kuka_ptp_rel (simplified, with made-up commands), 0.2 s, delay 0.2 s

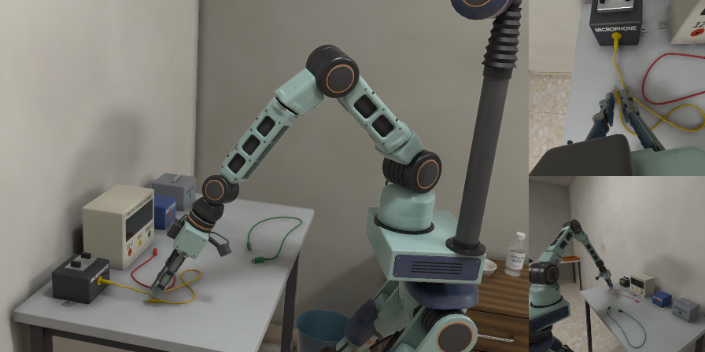R joints -31 43 -18 107 48 6 -29, 624 142 42, 48 3 -88, 5 -100 -1, 15. Torso joints 345. Base. Camera 451 1368 727, -4 -95 -31, -100 3 6

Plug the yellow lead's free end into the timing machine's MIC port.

PTP_REL {A1 1.17, A2 0.80, A3 1.38, A4 -0.30, A5 -0.08, A6 -0.92, A7 -0.35}
